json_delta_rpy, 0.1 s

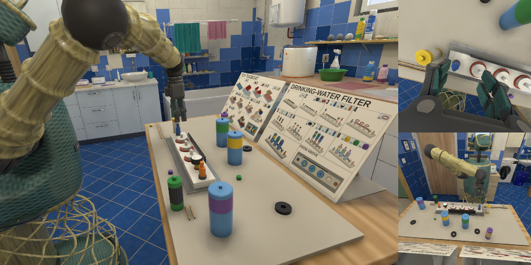R 636 -14 144, 0 -1 -100, 2 -100 1, 68. Base. Camera 495 -935 431, 22 90 -37, 96 -26 -5

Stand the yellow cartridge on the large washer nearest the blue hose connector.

{"arm": {"position": {"x": 0.3, "y": 23.3, "z": 3.1}}}
